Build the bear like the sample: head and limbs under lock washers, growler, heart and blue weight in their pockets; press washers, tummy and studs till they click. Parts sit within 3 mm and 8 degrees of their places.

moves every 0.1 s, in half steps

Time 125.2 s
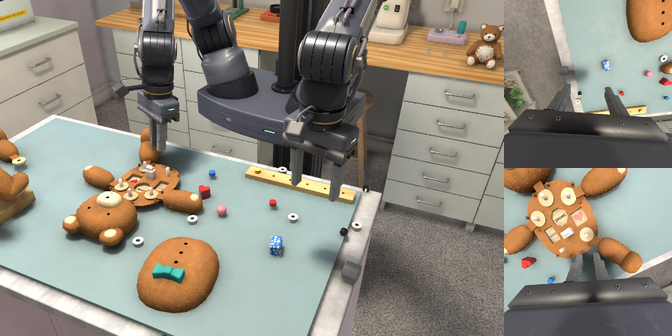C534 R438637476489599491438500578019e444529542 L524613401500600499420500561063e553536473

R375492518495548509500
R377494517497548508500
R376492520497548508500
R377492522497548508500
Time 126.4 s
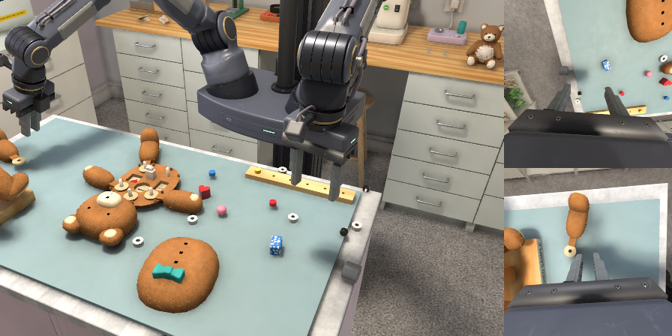C534 R358633487470594514541499591019e426545533 L524613401500600499420500561063e553536473

R383498521503546507500
R399506519503540507500
R431516512502528506500
R458518509500518504500
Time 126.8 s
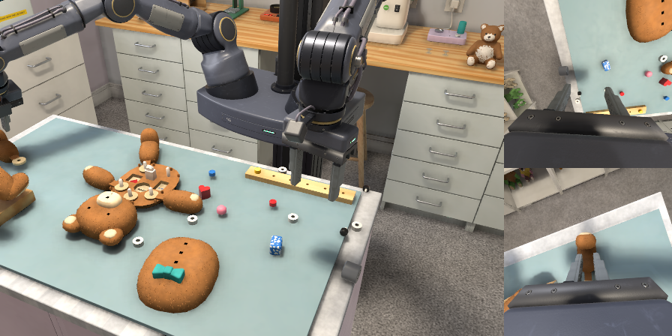C534 R339636490472593524564499577019e415563527 L524613401500600499420500561063e553536473

hold
hold
R502496499
hold
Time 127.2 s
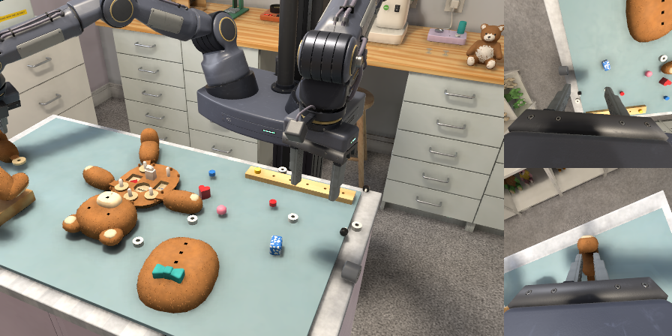C534 R338636490472593524565500576019e413566527 L524613401500600499420500561063e553536473

hold
R501498502500500500540
R502498504500500500540
R502498504500500500540
R501498502501500502540
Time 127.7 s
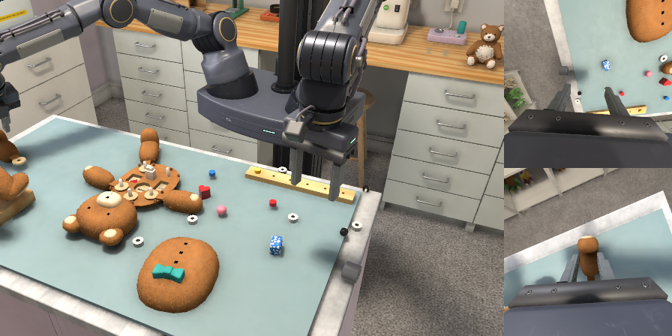C534 R338636491472593524565500576041e413566527 L524613401500600499420500561063e553536473

R503498501501500502530
R503500501500500500500
hold
hold
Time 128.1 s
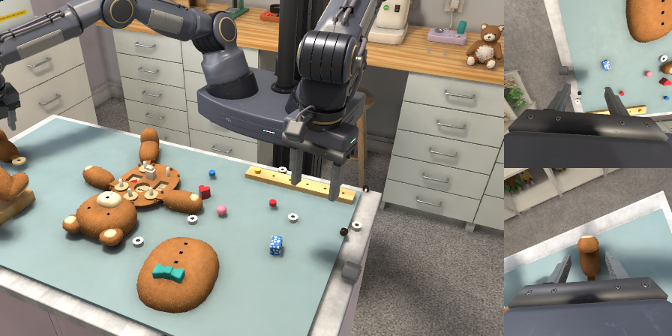C534 R338637490471593525565500576064e413566526 L524613401500600499420500561063e553536473

hold
hold
R503514503
R504544500
R504562500
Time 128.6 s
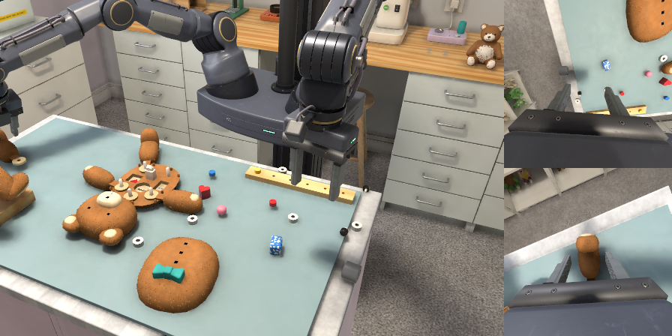C534 R338643490471593525565500576064e413568526 L524613401500600499420500561063e553536473

R503564501
R503542501
R503520503
hold
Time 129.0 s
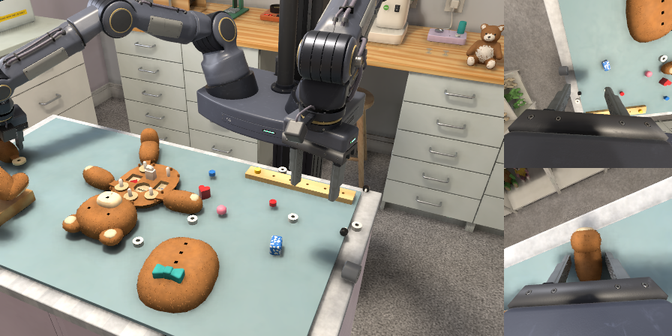C534 R338651490471593525565500576064e412572524 L524613401500600499420500561063e553536473

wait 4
R503496501
hold
R503498501
hold
hold
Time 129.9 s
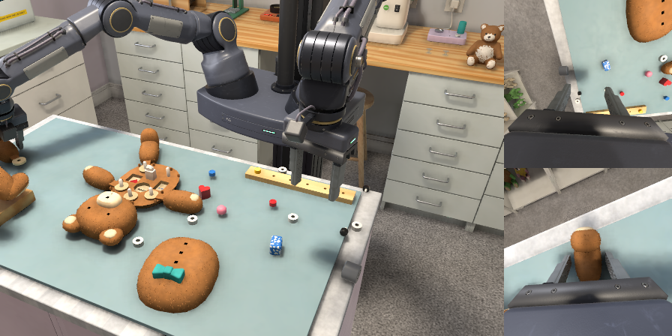C534 R339650490471593525565500576064e412571524 L524613401500600499420500561063e553536473

R501498502500500500460
R501498502500500500460
R502498504500500500460
hold
R501498502500500500460
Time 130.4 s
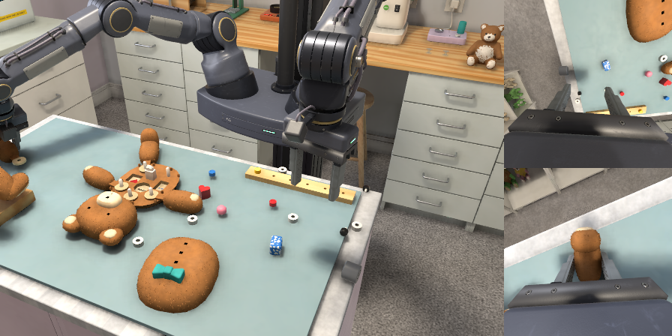C534 R339650490471593525565500576046e412571524 L524613401500600499420500561063e553536473

R503498501500500500490
R507488501500494500490
R514466498500482500490
R530456494500466500500
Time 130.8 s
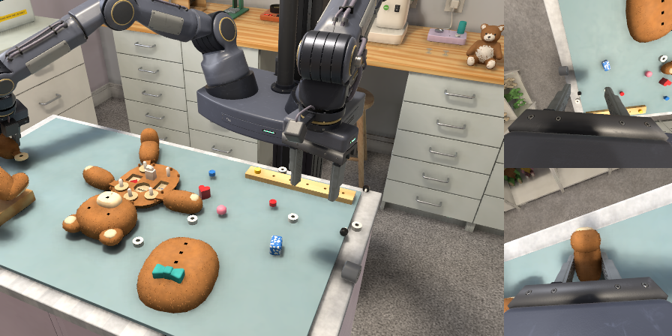C534 R340646490469593522558500582045e414567525 L524613401500600499420500561063e553536473

R551462492500444500500
R564474488500430500500
R572484485500424500500
R573490487500424500500
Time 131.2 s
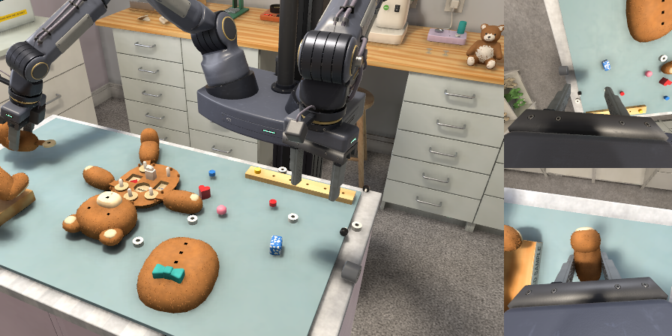C534 R354641487462593504509500600045e422548532 L524613401500600499420500561063e553536473

R574494486500422500500
R574494486500424500500
R574494486500424500500
R576492485499422498500
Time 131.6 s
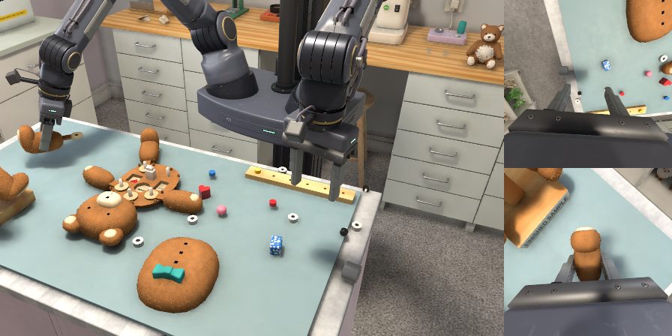C534 R370640483466592482453500588045e425538544 L524613401500600499420500561063e553536473

R577492487501422497500
R576494490502424499500
R576494490500424500500
R578494489500422500500
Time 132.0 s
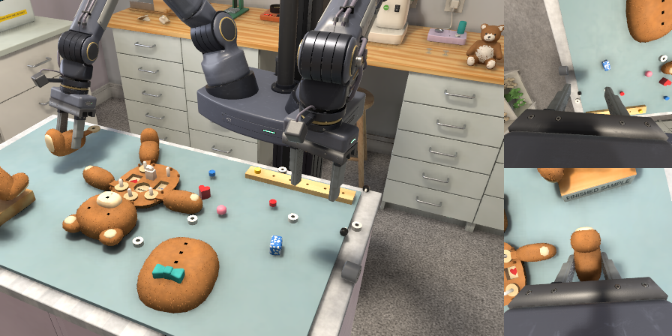C534 R387639480481593467412500548045e421535555 L524613401500600499420500561063e553536473

R578494489500422500500
R580494490500422500500
R579492493499424498500
R582494494501422497500e463528520
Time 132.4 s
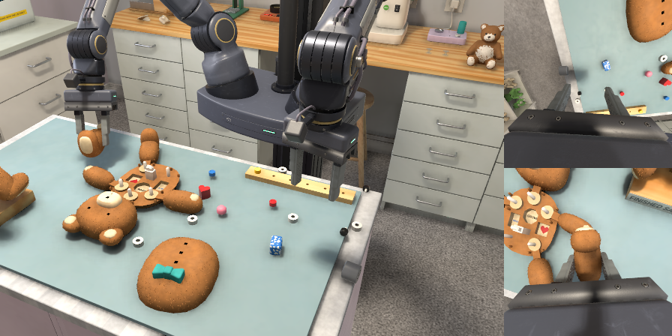C534 R404638478503593462400500492045e415537563 L524613401500600499420500561063e553536473

R582494494500420500500e463532511
R579494493500422500500
R580494494500422500500
R577492498500422500500
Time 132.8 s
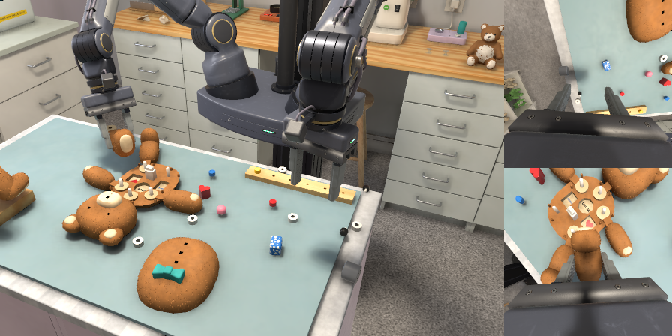C534 R421636477523593471421500438045e409543564 L524613401500600499420500561063e553537473

R580492499500420500500
R577494498500422500500
R577494498500422500500
R575492499500424500500
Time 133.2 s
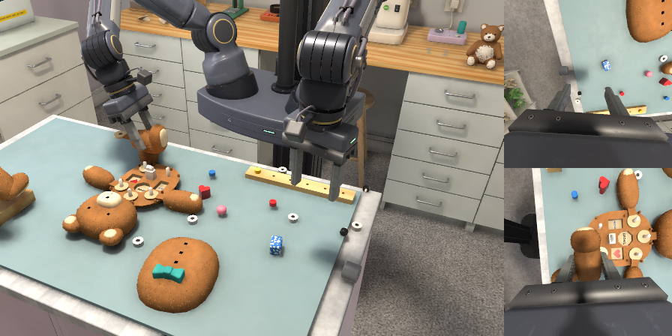C534 R438635476535593488469500405045e406549556 L524613401500600499420500561063e553537473

R574492501499424498500
R572494502500422500500
R572496500500422500500
R571504498500426500500
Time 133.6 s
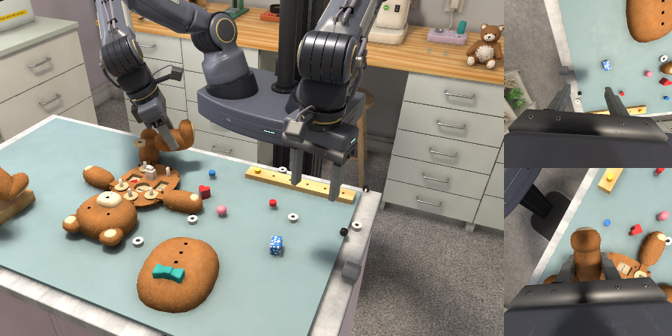C534 R453634476536593510526500404045e407556543 L524613401500600499420500561063e553537473

R569514499500426500500
R555526501500438500500
R538540502500458500500
R519536503500478500500
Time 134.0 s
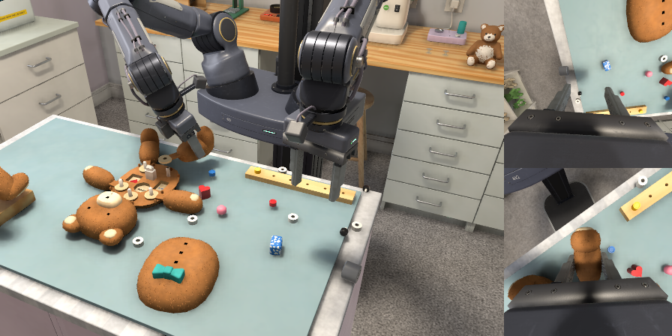C534 R464641476529593524562501421045e412563530 L524613401500600499420500561063e553536473

hold
hold
hold
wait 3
R498500501
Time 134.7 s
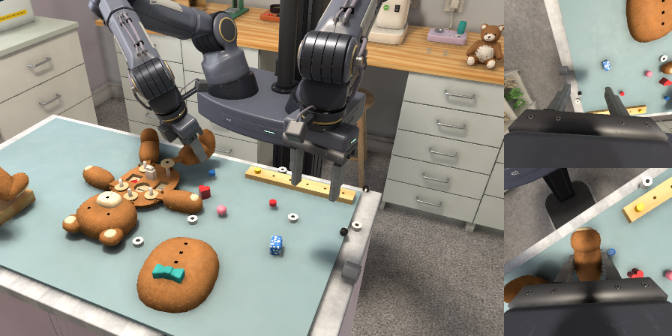C534 R464642476529593524563501423045e413564528 L524613401500600499420500561063e553537473

hold
hold
hold
R501500502
R502502499
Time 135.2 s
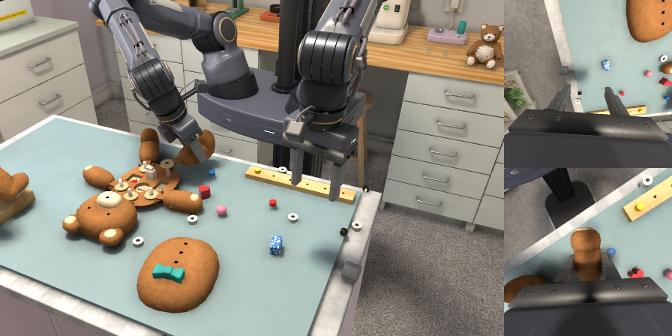C534 R464643476529593524563501422045e413564528 L524613401500600499420500561063e553537473

R502504499
R500506500
R499510503
R499512503
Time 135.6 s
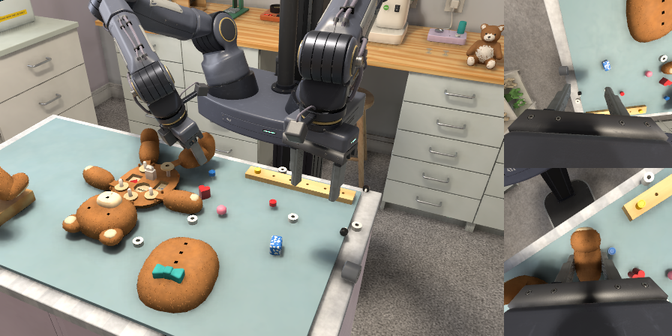C534 R464644475529593524563501422045e413565528 L524613401500600499420500561063e553537473

R501516502
R501518502
R499518503
R499516503e494516496
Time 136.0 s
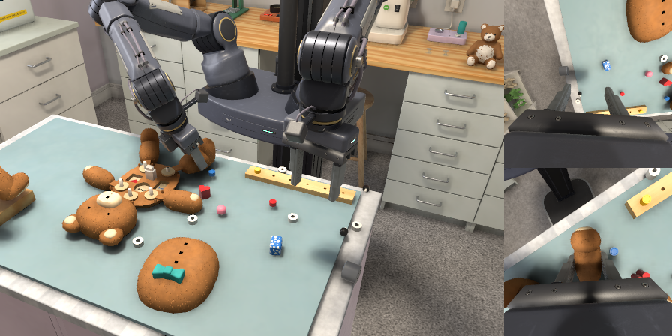C534 R464648475529593524563501423045e412567527 L524613401500600499420500561063e553537473

R501512502
R501508502
R499504503
hold
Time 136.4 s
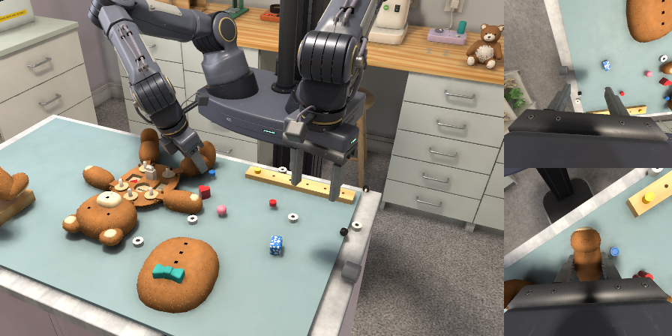C534 R464650475529593524563500422045e412569526 L524613401500600499420500561063e553536473

hold
R499500503498500501512
hold
hold
hold
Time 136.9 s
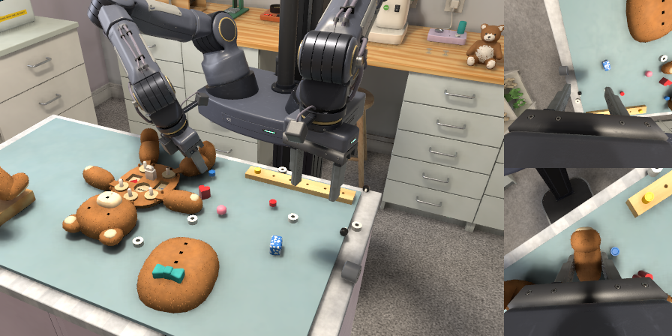C534 R464650475529593524563500422049e412569527 L524613401500600499420500561063e553536473

hold
hold
R501478502
R501444502
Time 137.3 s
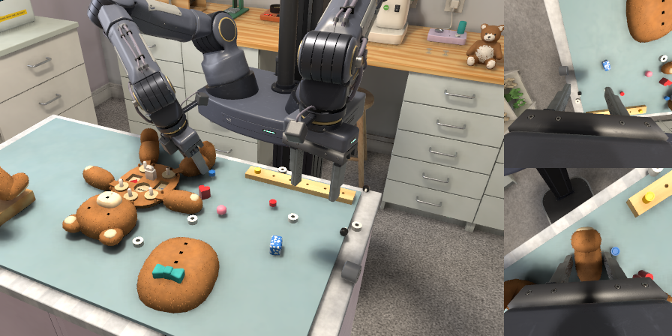C534 R464649475529593524563500422057e412568527 L524613401500600499420500561063e553536473

R502428495500510500500
R505436481498526501500
R506458463499546503500
R506480448498564505500
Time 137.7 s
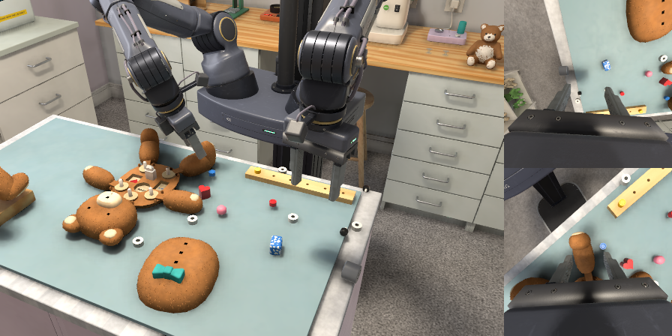C534 R465636471532593517547500412057e414561530 L524613401500600499420500561063e553536473

R504492438499576507500
R506500437499580507500
R504504433499582507500
R503506436500580506500e529490481
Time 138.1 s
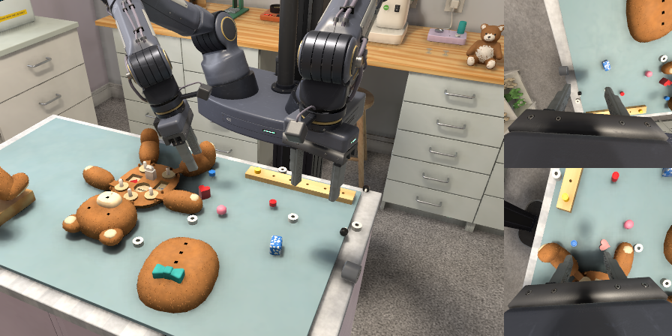C534 R466636457531595498491501400057e419556528 L524613401500600499420500561063e553536473

R501508436500582506500
R500508437500582506500
R500506439502580506500
R500508439504582505500
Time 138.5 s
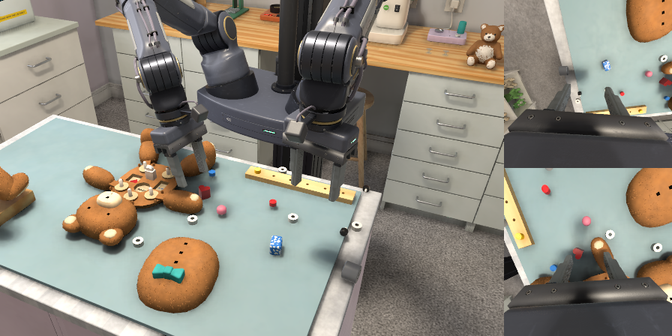C534 R466638443521596483436500423057e429554522 L524613401500600499420500561063e553536473

R500512439504582505500
R499518442506580504500
R499524452505568502500
R500534465503552501500
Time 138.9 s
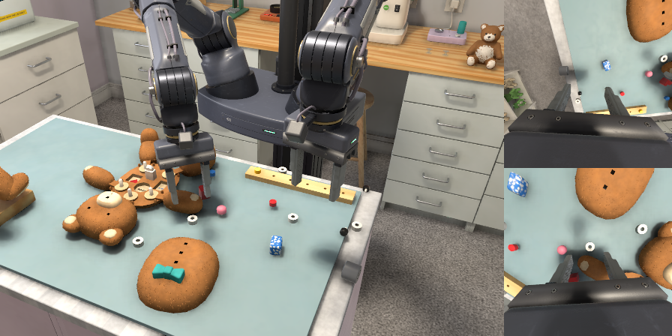C534 R466642430507598480404501471057e443556513 L524613401500600499420500561063e553536473

R500530480501532502500
R500514494500514500500
hold
hold
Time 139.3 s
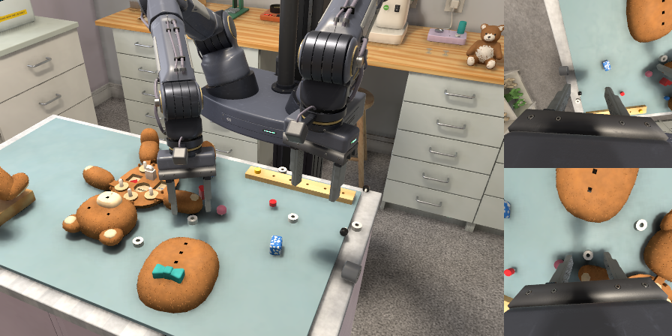C534 R466646427503598480401500485057e447559510 L524613401500600499420500561063e553536473

hold
R501522502498500501478
R500540500
R501532502
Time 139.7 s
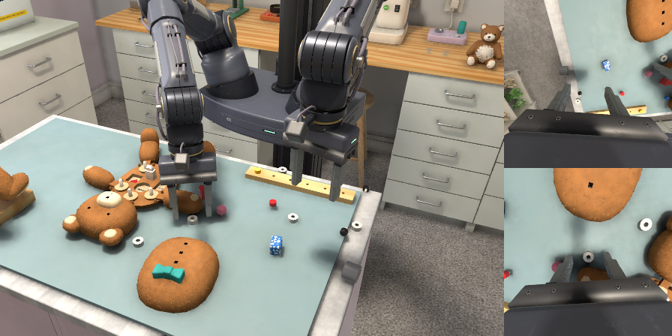C534 R467651427503598479401500485051e447561509 L524613401500600499420500561063e553536473

R499508503
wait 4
R499498503500500500465
hold
hold
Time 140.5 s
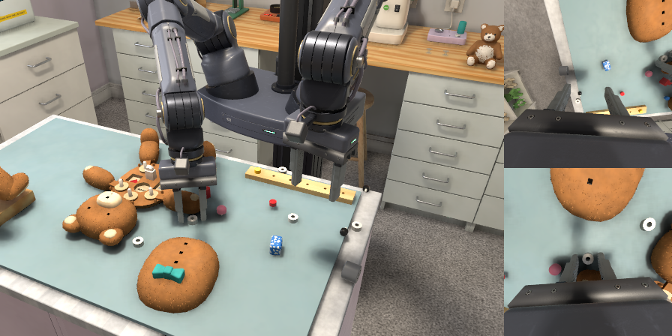C534 R466652427503598479401500485035e447562508 L524613401500600499420500561063e553536473

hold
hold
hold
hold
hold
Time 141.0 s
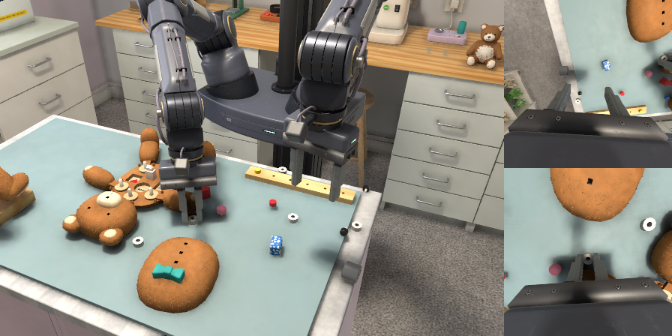C534 R466652427503598479401500485018e447562508 L524613401500600499420500561063e553536473

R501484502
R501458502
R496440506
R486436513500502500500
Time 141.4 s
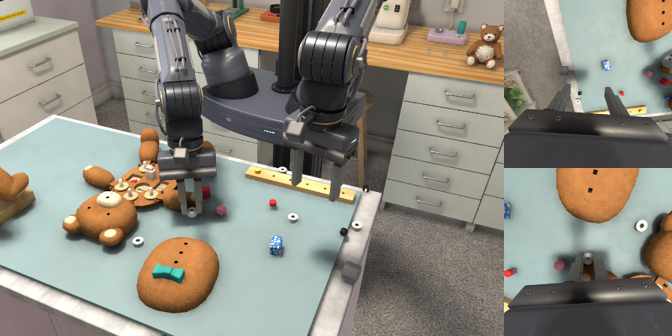C534 R466645427503598479401500485019e447558510 L524613401500600499420500561063e553536473

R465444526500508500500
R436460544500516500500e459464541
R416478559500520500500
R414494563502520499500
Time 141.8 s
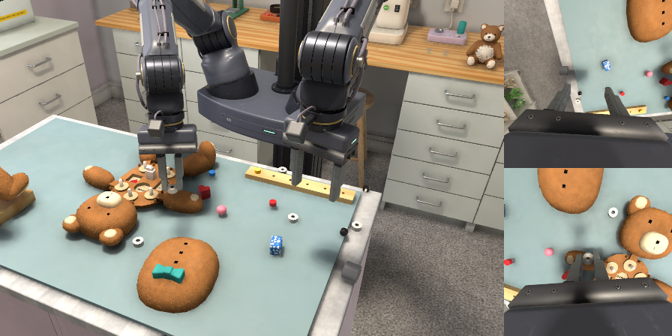C534 R454636435501598479400500495019e439550519 L524613401500600499420500561063e553536473

R427506553502516499500
R446518538500512500500
R472520521500506500500
R489510509
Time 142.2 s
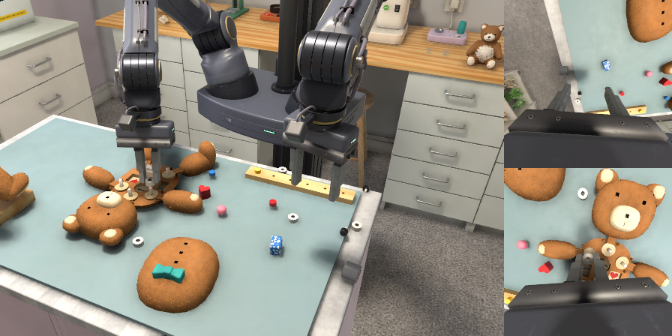C534 R442639443499598479400500504018e433547525 L524613401500600499420500561063e553536473

hold
hold
R503506501
R504512498
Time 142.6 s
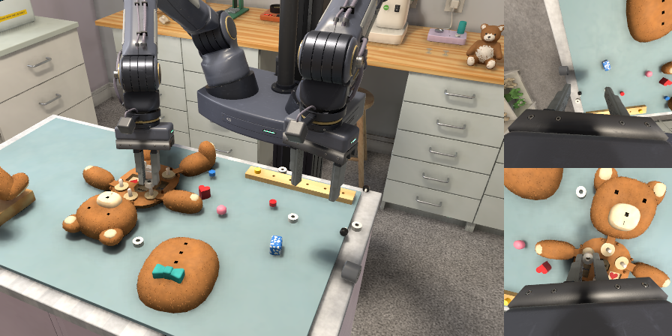C534 R442641443499598479400500504018e433547525 L524613401500600499420500561063e553536473

R502514499
R501512502
R500516504
R499522503
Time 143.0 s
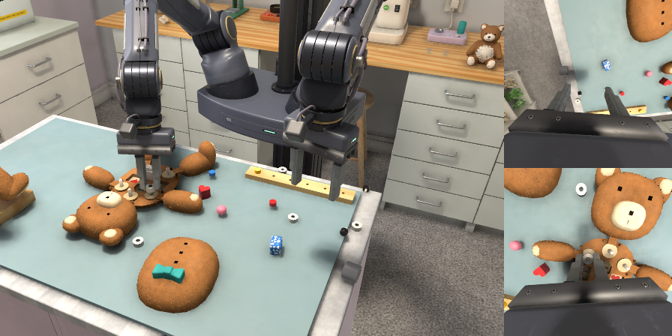C534 R442644443499598479400500504018e433548524 L524613401500600499420500561063e553536473

R501524502
R501520502
R501520502
R501528502
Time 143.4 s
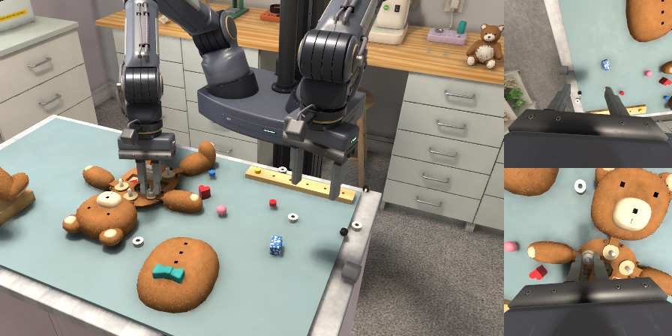C534 R442646443499598478400500504018e433550523 L524613402500600499420500561063e553536473

hold
hold
R501514502
R501504502
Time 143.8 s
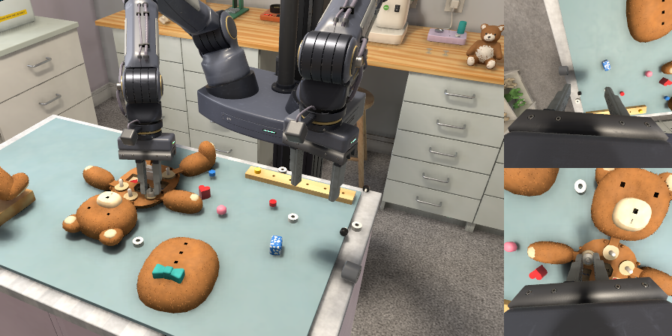C534 R442646443499598479400500504018e433550523 L524613401500600499420500561063e553537472

R501502502
hold
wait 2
R501498502
hold
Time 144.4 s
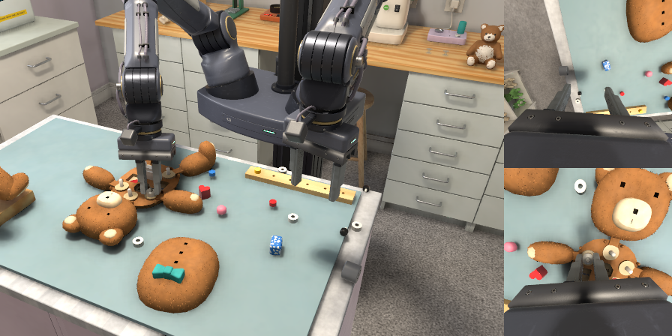C534 R442646442499598479400500504018e433550523 L524613401500600499420500561063e553537473

hold
hold
R501498502500500500510 L496526528500500500472
L491554556
L488574579
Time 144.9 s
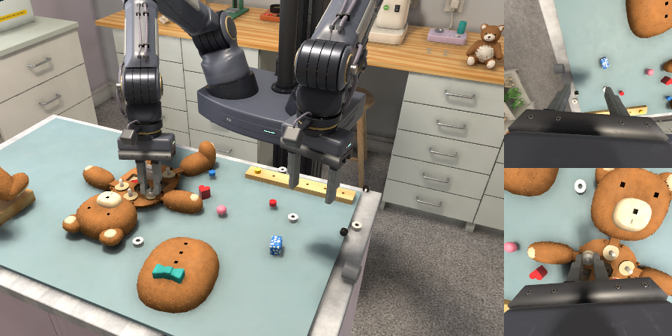C534 R442646442499598479400500505018e433549523 L523619407500600500420500561062e554535475

L486584586
L485592589
R499494503 L488588579
R498470505500502500500 L492578562
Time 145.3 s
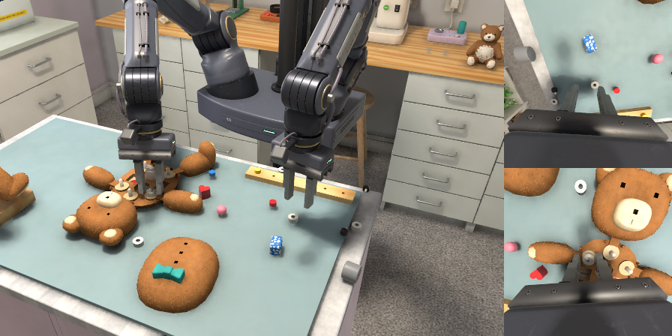C534 R442646442499598479400500504028e434549523 L520638424500600499420500561035e554532478

R494446516502506499500 L494560537
R479438543506520500500 L498534520
R460444575510534498500
R447454601514546496500
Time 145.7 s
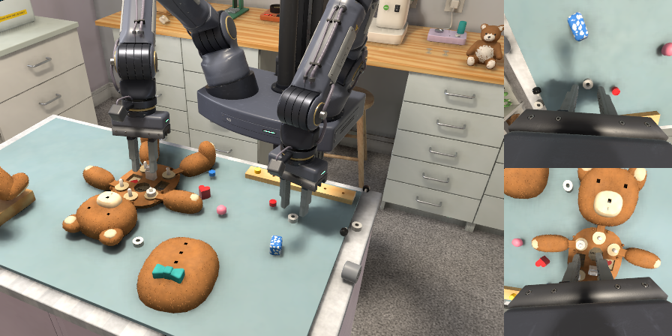C534 R438634451497599483402500518028e433541531 L520647429500600500420500561035e552534476

R440464614517554495500
R439470617517556493500 L498498501
R441472616516556491500
R442474616515554489500
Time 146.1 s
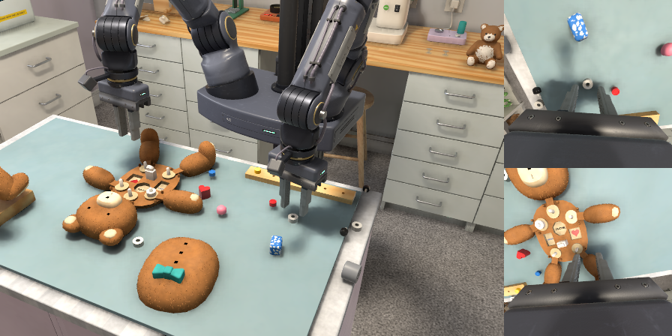C534 R425627475498600496417501556028e432532547 L519647429500600500420500561035e552534476

R441472618514556487500
R442472616512556488500
R443472613512554486500
R444472615509554485500
